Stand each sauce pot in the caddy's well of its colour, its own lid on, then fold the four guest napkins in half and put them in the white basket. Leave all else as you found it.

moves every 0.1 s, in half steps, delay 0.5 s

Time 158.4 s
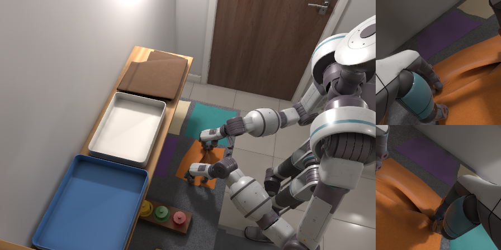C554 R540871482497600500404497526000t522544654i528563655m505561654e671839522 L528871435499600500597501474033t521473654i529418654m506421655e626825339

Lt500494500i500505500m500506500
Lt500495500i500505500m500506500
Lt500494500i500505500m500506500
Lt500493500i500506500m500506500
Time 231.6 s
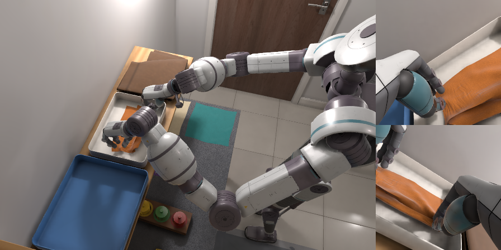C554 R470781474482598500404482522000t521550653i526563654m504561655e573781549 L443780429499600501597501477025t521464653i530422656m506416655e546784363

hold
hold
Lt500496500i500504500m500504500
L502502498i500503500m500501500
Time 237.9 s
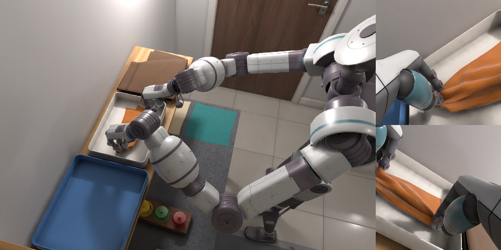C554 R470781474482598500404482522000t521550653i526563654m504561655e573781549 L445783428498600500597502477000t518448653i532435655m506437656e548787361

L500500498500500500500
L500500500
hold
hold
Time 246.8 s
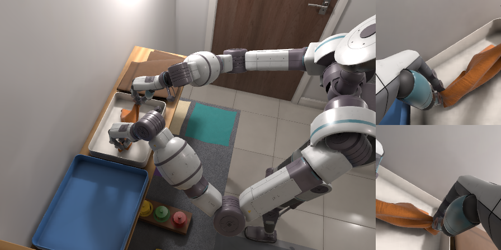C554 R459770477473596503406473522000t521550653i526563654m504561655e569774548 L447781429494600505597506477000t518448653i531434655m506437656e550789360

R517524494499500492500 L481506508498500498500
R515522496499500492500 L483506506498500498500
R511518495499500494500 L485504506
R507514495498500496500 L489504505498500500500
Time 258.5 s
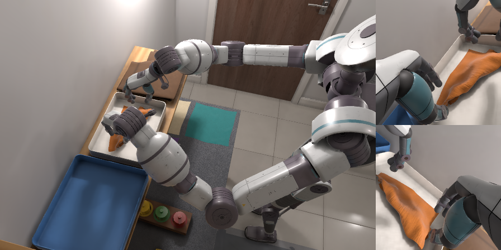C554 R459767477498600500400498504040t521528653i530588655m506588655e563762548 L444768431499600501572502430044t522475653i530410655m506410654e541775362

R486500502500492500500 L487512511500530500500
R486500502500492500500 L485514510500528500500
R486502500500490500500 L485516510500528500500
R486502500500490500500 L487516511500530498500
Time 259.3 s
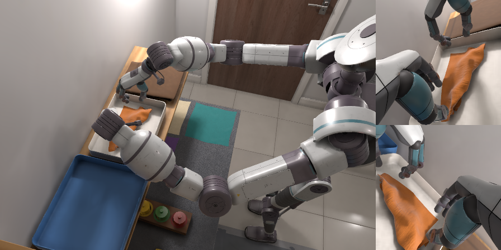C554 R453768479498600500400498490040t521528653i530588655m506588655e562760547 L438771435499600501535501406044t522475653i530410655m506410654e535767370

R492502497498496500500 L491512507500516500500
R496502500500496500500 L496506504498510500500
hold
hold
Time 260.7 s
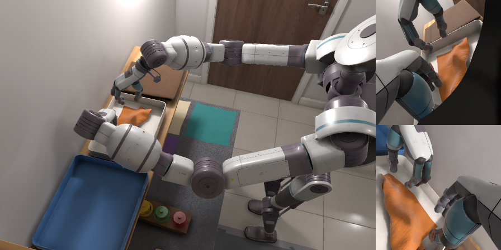C554 R448769478499600500402499479040t521528653i530588655m506588655e561758545 L433778438500600500500500400044t522475653i530410655m506410654e529756382

L498510500
L498512500
L498516502
L500520500
L500520500
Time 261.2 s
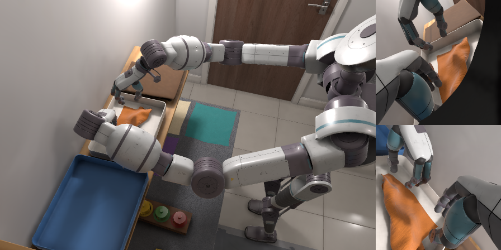C554 R448769478499600500402499479040t521528653i530588655m506588655e561758545 L433778438500600501500501400044t522475653i530410655m506410654e529756382

L500518500
L500516500
L500514500
L500510500
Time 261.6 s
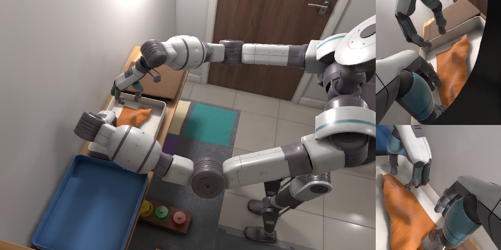C554 R448769478499600500402499479040t521528653i530588655m506588655e561758545 L432781438500600501500501400044t522475653i530410655m506410654e529757382

L500506500
L500504500
hold
hold
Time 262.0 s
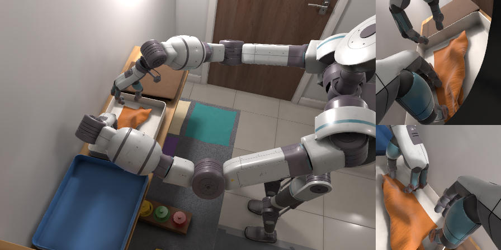C554 R448769478499600500402499479040t521528653i530588655m506588655e560758545 L432785438500600500500500400044t522475653i530410655m506410654e529759382

hold
L500506500i500499500
hold
L498506500500500500500
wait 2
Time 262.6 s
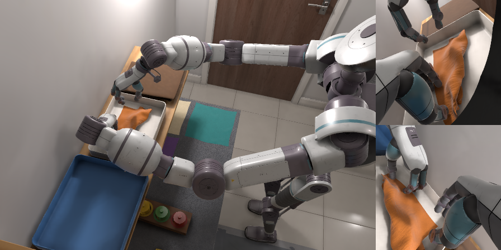C554 R448769478499600500402499479040t521528653i530588655m506588655e561758545 L433786438500600501500501400044t522475653i530410655m506410654e530760382

Lt499499500i500501500m500501500
Lt500496500i500504500m500505500
hold
Lt500496500i500504500m500505500
Lt500496500i500504500m500505500
Li500504500m500505500
Lt500496500i500504500m500505500
R498500500 L500506500t500496500i500504500m500505500
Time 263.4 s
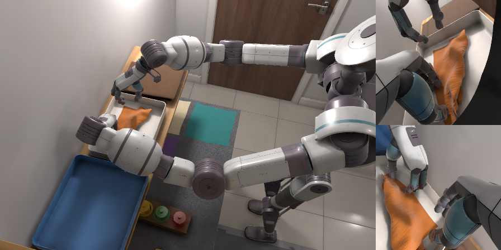C554 R448769478499600500402499479040t521528653i530588655m506588655e561758545 L432786439500600501500501400043t522474653i530411654m506411654e530760382

Lt500496500i500504500m500505500
Lt500495500i500504500m500505500
Lt500495500i500504500m500505500
Lt500495500i500504500m500505500
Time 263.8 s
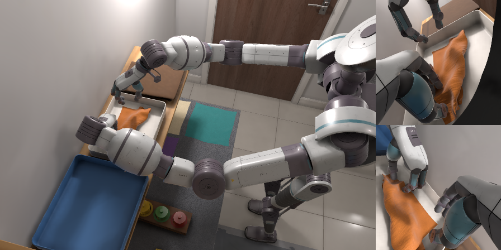C554 R448769478499600500402499479040t521528653i530588655m506588655e561758545 L432786439500600501500501400033t522471653i530416654m506418654e530760382

Lt500494500i500504500m500505500
Lt500494500i500505500m500505500
Lt500493500i500505500m500505500
Lt500493500i500505500m500505500
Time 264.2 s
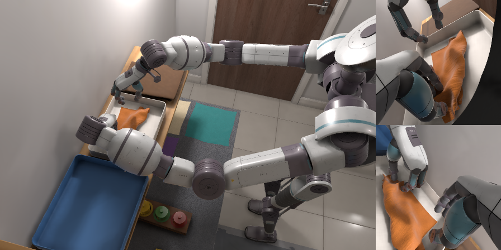C554 R448769478499600500402499479040t521528653i530588655m506588655e560758545 L432786438500600501500501400025t521468653i530421654m506424654e530760382

Lt500492499i500505500m500505500
Lt500492499i500505500m500505500
Lt500492499i500505500m500505500
Li500506500
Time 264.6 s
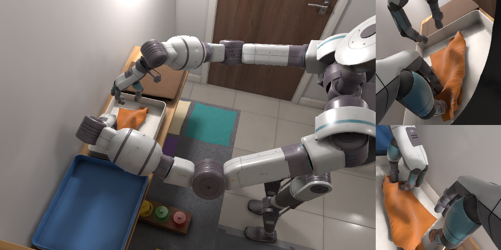C554 R448769478499600500402499479040t521528653i530588655m506588655e560758545 L433786438500600500500500400016t521464654i530426655m506430655e530760382

Lt500493499i500506499
Lt501492498i500505498m500503498
Lt502480494i499512495m500506497
Lt503470488i499517492m501510494
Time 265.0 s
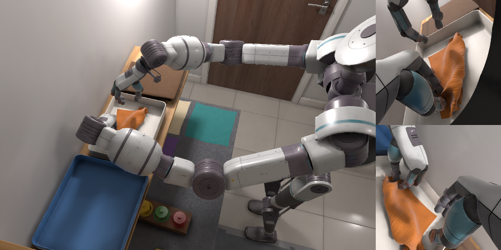C554 R448769478499600500402499479040t521528653i530588655m506588655e561758545 L433786438500600500500500400003t521458654i530432655m506437655e530760382

Lt504467486i499520491m501511494
hold
hold
hold
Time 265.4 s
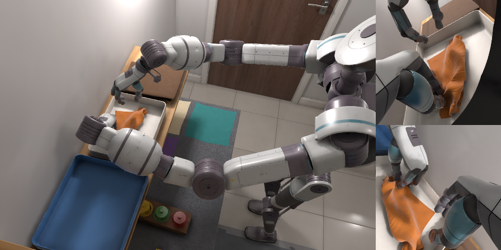C554 R448769478499600500402499479040t521528653i530588655m506588655e560758545 L432786439500600501500501400000t521456654i530436655m506439655e530760382

hold
L500504500
L500500500
L500494500
L500486502500498500500
L500480504500496500500
L502478504500492500500
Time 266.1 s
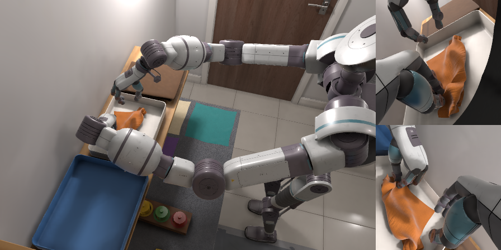C554 R448769478499600500402499479040t521528653i530588655m506588655e560758545 L432786439500600501500501400000t521453653i530437655m506440654e530760382

L502478504500490500500
L502478504502488500500
L502480504502486500500
L502484502502484500500
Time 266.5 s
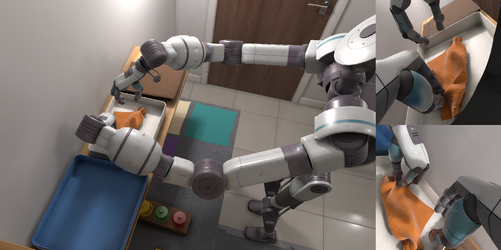C554 R448769478499600500402499479040t521528653i530588655m506588655e560758545 L432784439500600501501501400000t521453653i530437654m506440654e530760382

L502488502500486500500
L500490502500488500500
L500492502500490500500
hold
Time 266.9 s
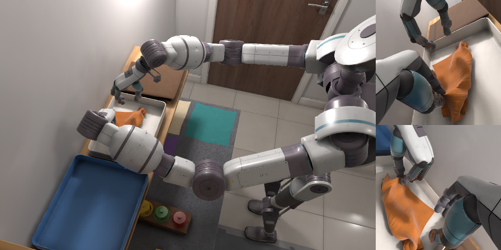C554 R448769478499600500402499479040t521528653i530588655m506588655e560758545 L433778440500600501509501400000t521453653i530437654m506440654e530759381

L500500502500498500500
hold
hold
hold
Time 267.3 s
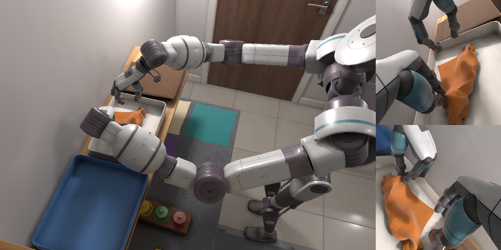C554 R448769478499600500402499479040t521528653i530588655m506588655e560758545 L433775440500600502519502402000t521453653i530437654m506440654e531761379

R502502498500502500500
R505504494500504500500
R507510491500506500500e502502504
R509514489500508500500e504506502
R511516487500508500500
R514518485500510500500
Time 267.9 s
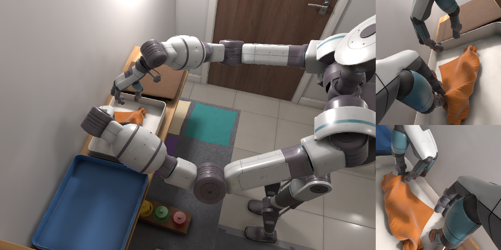C554 R448769478499600500402499479040t521528653i530588655m506588655e560758545 L433775441500600501521502402000t521453653i530437654m506440654e531762379

R512520483500510500500
R512522483500510500500
R510520483500510498500
R510522485500508498500
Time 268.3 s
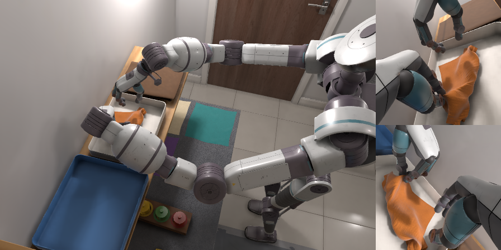C554 R449770477499600500401499483040t521528653i530588655m506588655e561759545 L433775441500600502521502402000t521453653i530437654m506440654e531762379

R508522485500508500500
R506524485500508500500
R505526488
R503528492500502498500
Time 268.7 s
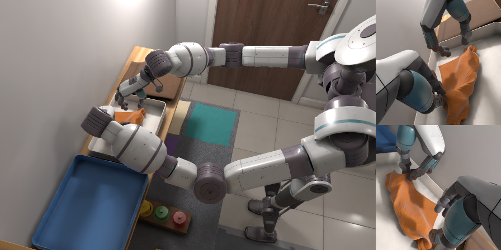C554 R452774473498600500400498491040t521528653i530588655m506588655e562762544 L433775441500600502521502402000t521453653i530437654m506440654e531762379

R500526498
R500520500500502500500
R500516502
R500510500
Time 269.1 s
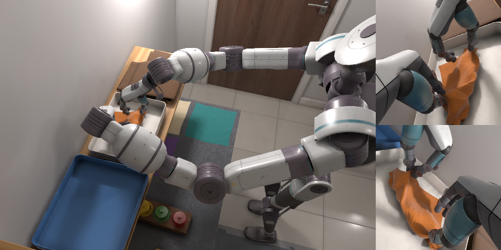C554 R454779470499600500400499497040t521528653i530588655m506588655e562765542 L433775441500600501521502402000t521453653i530437654m506440654e531762379

R500504500
R500504500
hold
hold
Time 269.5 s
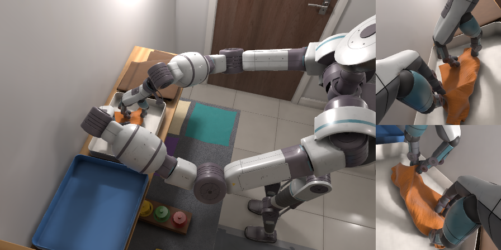C554 R454784469500600500400500498040t521528653i530588655m506588655e563768541 L433775441500600502521502402000t521453653i530437654m506440654e531762379

hold
R502502500t501499501 L502500498
R506502499 L506502499500498500500
R512502499 L512502497500496500500
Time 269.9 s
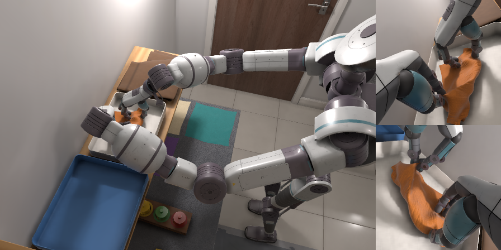C554 R454785469500600500400500499040t521528653i530588655m506588655e563768541 L433775441500600502521502402000t521453653i530437654m506440654e531762379

R518502498 L517502496500496500500
R524502499 L521502494502496500500
R526502497 L525502495502496500500e513522471
R526504497t500497500e508506517 L527502493500494500500e515520471
R526504497 L525502493500494500500
R525502497 L521502496500494500500
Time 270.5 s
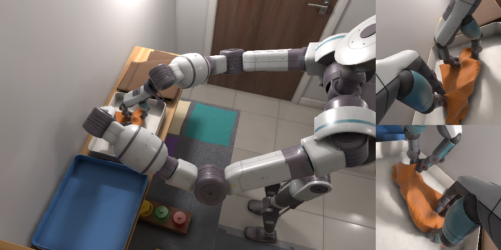C554 R455785469500600500400500499039t522529653i530588655m506588655e563769541 L434776440500600501522501402000t521453653i530437654m506440654e532763377

R520504498t500497500 L517506496
R514502500 L512500497500498498500
R510502499 L508500497502498498500
hold
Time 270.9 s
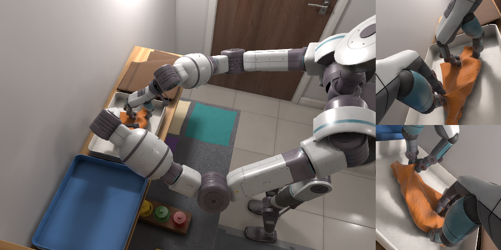C554 R461785468500600500400500499038t522530653i530588655m506588655e565771544 L440776439499600502525502403000t521453653i530437654m506440654e535768372

hold
hold
R500500500t500499500
R500496500
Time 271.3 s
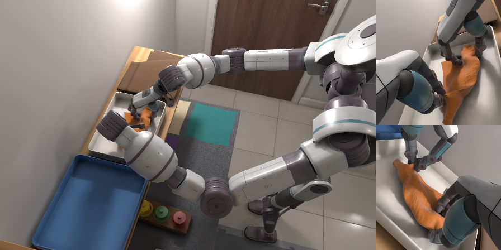C554 R465785468499600500400499499041t522527653i530588655m506588655e567772546 L443776438499600501528502404000t521453653i530437654m506440654e537771369

R500488500t499500500
R498478500t500501500
R496472500t500502500
R494474499
R486480502
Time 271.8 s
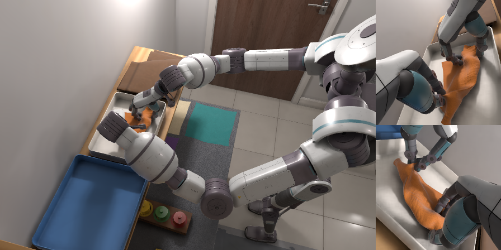C554 R466785468500600500400500499042t522526653i530588655m506588655e567772546 L444777438500600502529502404000t521453653i530437654m506440654e537772369

R477488506
R471494507
R471496505
R471496505500500502500
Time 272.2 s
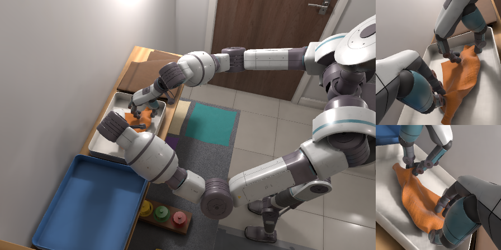C554 R465781468499600500400499499041t521527653i530588655m506588655e566770546 L444776438500600502529502404000t521453653i530437654m506440654e537772369

R471496505
R473498505
R477500504
R484500502500500502500
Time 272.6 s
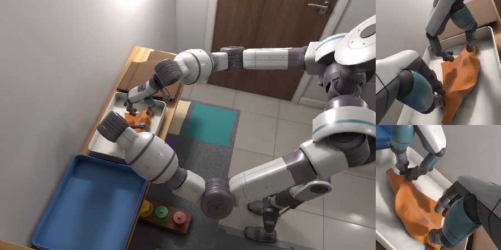C554 R460778469500600500400500499040t521528653i530588655m506588655e564767544 L444777438500600502529502404000t521453653i530437654m506440654e537772369

R492500501
R496500502
hold
hold
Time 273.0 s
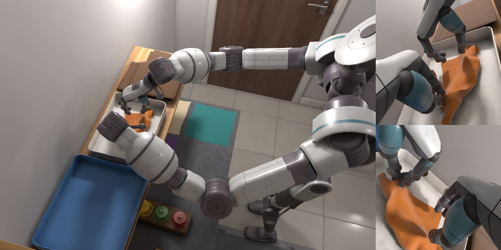C554 R454777470499600500400499499040t521528653i530588655m506588655e562765542 L444776438500600502529502404000t521453653i530437654m506440654e537772369

hold
R498502500
R496504500
R492506497
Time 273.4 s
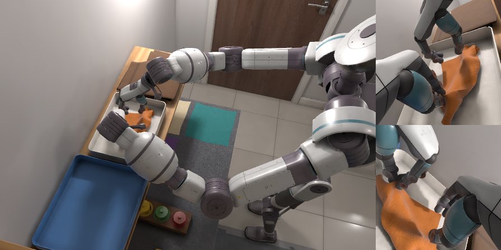C554 R452778470499600500400499499040t521528653i530588655m506588655e561764541 L444777438500600502529502404000t521453653i530437654m506440654e537772369

R490510497
R488514495
R490518497
R494522497
R498522500e504504504
